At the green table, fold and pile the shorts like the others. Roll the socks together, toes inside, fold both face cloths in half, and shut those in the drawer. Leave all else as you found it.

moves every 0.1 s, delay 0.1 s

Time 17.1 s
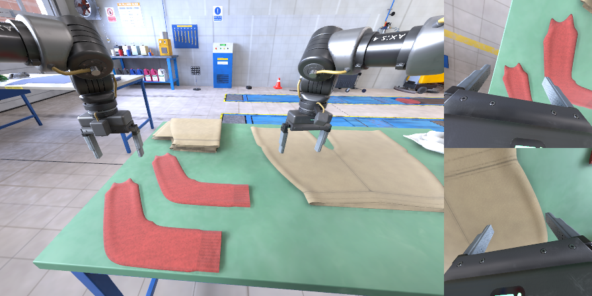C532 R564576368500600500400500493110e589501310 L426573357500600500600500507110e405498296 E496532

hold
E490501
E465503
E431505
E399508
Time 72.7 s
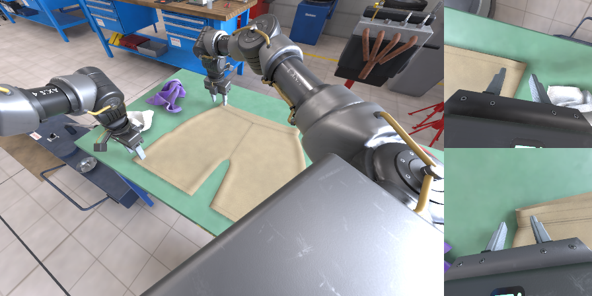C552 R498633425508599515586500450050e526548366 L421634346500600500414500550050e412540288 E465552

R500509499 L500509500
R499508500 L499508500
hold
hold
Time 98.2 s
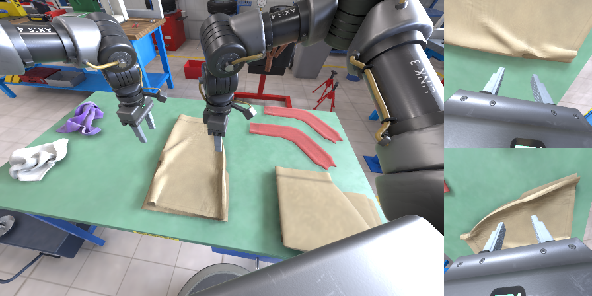C547 R513604347500600500473500404055e570515334 L453604364500600500473500404056e419519313 E491547

hold
hold
hold
hold
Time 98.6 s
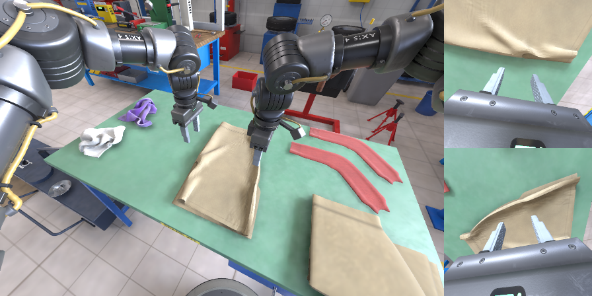C545 R531604343500600500458500409055e585516321 L474604370500600500458500409056e433519324 E500545

hold
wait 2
R496514503 L504514499
R491529506500500500503 L508529498500500500503
R489538508 L511538498
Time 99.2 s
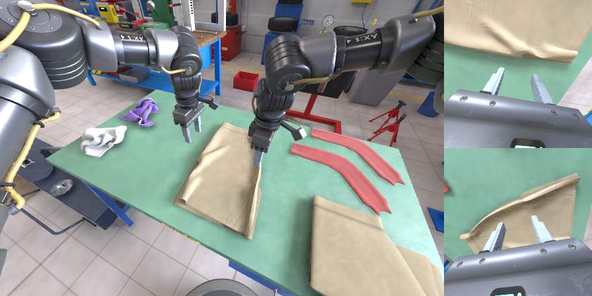C545 R530608344500600500457500410055e583520324 L476608370500600500458500409056e434523327 E500545

R489537508500500500505 L510537499500500500504
R489536507 L510536497
R490534506e486522509 L509534496
R496528503 L506528498
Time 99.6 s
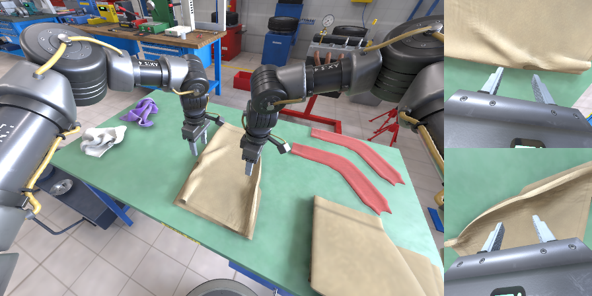C545 R525623347500600500457500410060e577530328 L480623368500600500457500410060e437533329 E500545

R501521500 L503521499
R505517497 L500517500
R506515496 L500515500
R506512496 L500512500
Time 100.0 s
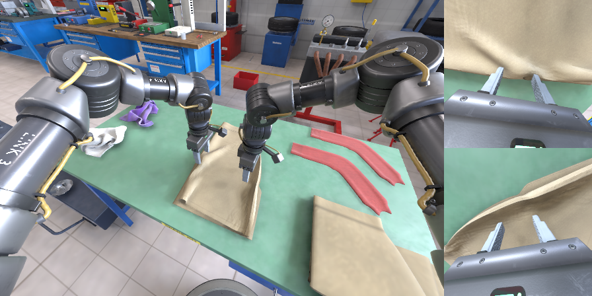C545 R526632347500600500457500410060e578536329 L481632368500600500457500410060e438539330 E500545

R507508497 L500508500
R508505497 L500506500
R508505497 L500505499
R507505496 L500505499
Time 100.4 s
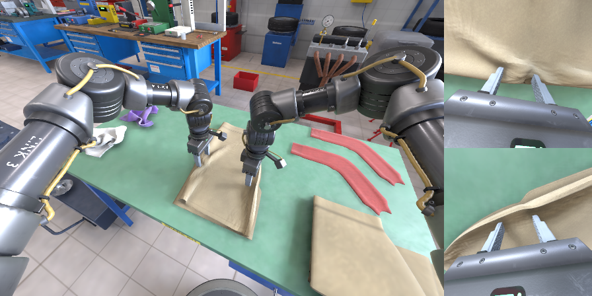C545 R529636346500600500457500410060e581538329 L481636368500600500457500410060e439541331 E500545

R507505497 L499506500
R504506498 L499507500
R502506499 L500506500
R500504499
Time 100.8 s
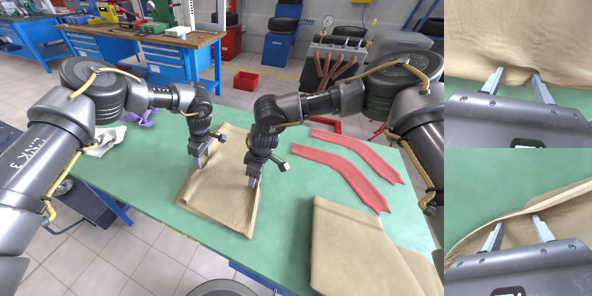C545 R531638345500600500457500410060e582539329 L481638368500600500457500410060e439542331 E500545

hold
hold
hold
R500502500500500500494 L500502500500500500494
hold
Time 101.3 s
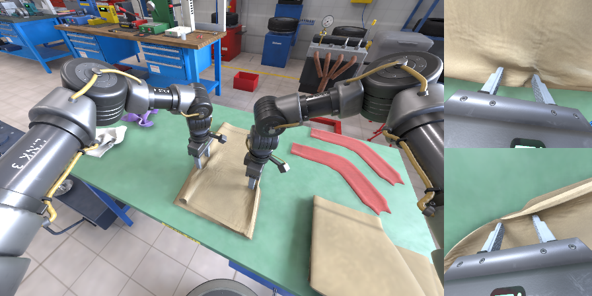C545 R531638345500600501457501410060e582539329 L481638368500600500457500410060e439543331 E500545

hold
hold
R500502500499500500494 L500502500500500500494
hold
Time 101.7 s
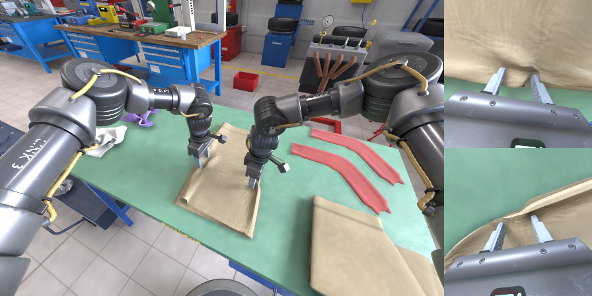C545 R531638345500600500457500410049e582539329 L481638368500600500457500410049e439543331 E500545

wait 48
R500502501500499500494 L500502500500500500494
hold
R500502500500500500500
hold
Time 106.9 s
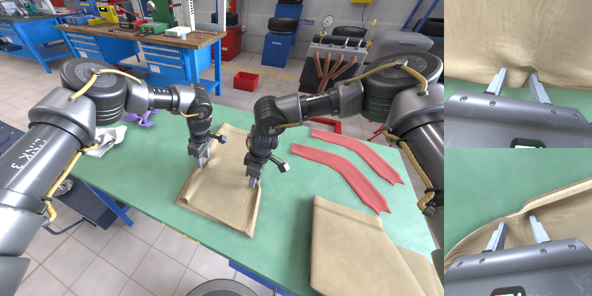C545 R531638345500600500458500409043e582539330 L481638368500600501457501410043e438543331 E500545

R500502500500500500497
hold
R500502500500500500496 L500502501499500500494
hold
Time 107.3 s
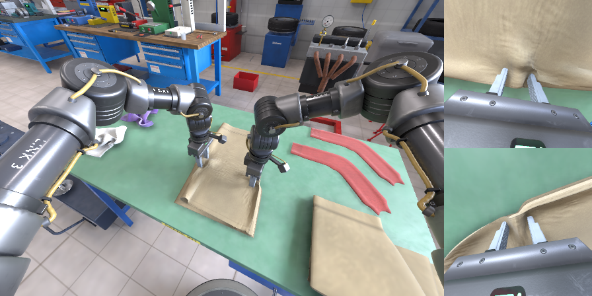C545 R531638345500600500458500409036e582539329 L481638368500600500457501410037e439543331 E500545

L500502500500500500497
hold
hold
hold
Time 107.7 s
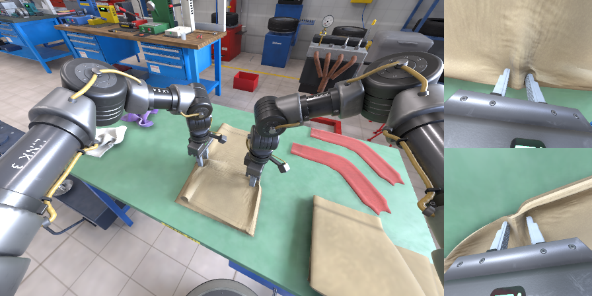C545 R531638345500600500457500409036e582539329 L481638368500600500457500410034e438543331 E500545

R501502501500500500494 L500502500500500501496
hold
hold
R500502500
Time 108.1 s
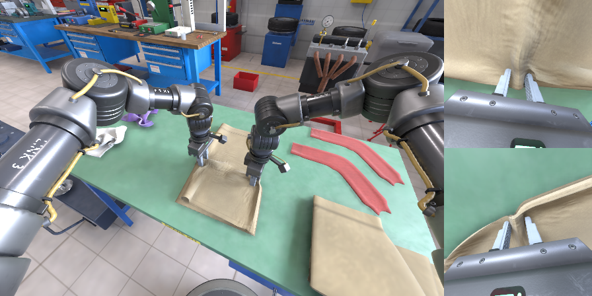C545 R531638345500600500457500410031e583539329 L481638368500600500457500410030e439543331 E500545

R500502500500500500493 L500502500499500500494
hold
L500502500500500500497
hold
